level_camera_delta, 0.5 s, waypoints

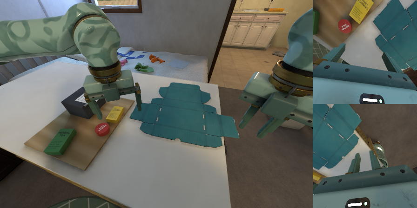R 227 235 166, 0 100 -1, 72 -1 -69, 28. L -119 257 252, -1 100 1, 96 0 28, 110. Base. Head 14 42. Camera 390, -1 68 74, 100 2 0

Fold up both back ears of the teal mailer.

R512515531500490500500 L509510533500510499460 B500500500 E501499
